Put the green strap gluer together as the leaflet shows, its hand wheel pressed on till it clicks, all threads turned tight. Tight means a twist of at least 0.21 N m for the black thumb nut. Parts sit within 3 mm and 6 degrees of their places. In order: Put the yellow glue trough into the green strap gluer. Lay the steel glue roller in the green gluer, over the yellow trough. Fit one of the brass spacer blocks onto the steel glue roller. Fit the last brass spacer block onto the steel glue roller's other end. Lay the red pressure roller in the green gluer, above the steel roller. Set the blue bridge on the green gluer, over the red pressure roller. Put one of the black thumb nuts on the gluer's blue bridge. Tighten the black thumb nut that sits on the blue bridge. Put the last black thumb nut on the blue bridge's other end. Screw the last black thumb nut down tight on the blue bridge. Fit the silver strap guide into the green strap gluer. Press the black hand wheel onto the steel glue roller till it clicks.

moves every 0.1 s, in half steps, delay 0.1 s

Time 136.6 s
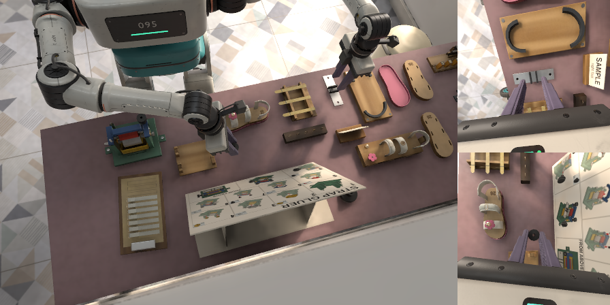C570 R508726337533594502520495402027e410660347 L600739402500600500525500403038e578685472

R405476503488426519500
R403486504490424518500
R401490503493422517500
R401492502495422517500
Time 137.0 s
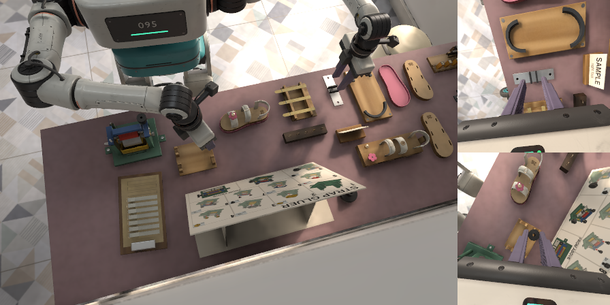C570 R490721338520598506564492424027e403659346 L600739401500600500525500403038e578685472

R403492502499422516500e461496497
R403490502504422516500
R401490503506422514500
R401490503507422512500
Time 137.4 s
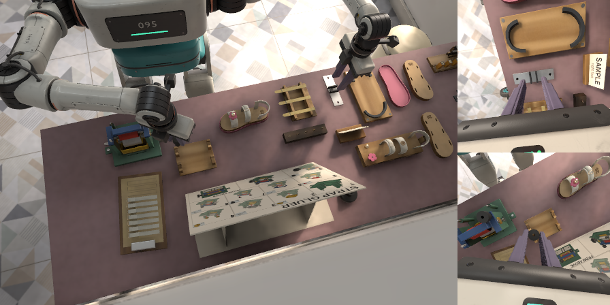C570 R466718339502599512598500480027e390659344 L600739402500600500525500403038e578685472

R403490502511422514500e463492504
R403490502513422512500e463472512
R403490502517424512500e461458519
R403490502520426510500e463460520
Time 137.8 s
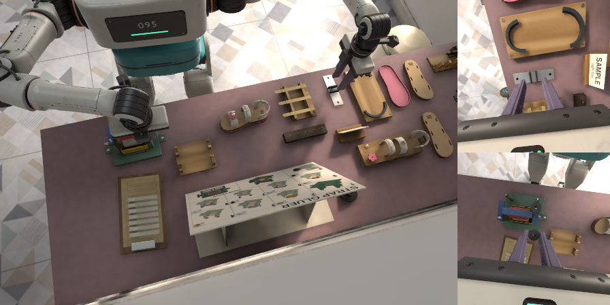C570 R447715339487598516594507532027e383657346 L600739402500600500525500403038e578685472

R412490501520432508500e466474517
R427494501519442506500e469496507
R445500502515456505500e477508501
R466506500510474503500e488508498
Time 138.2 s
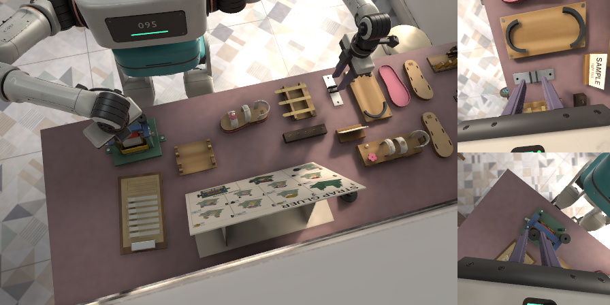C570 R427713340472594521563502578027e374652349 L600739401500600500525500403038e578685472

R484508499506488502500
hold
hold
hold
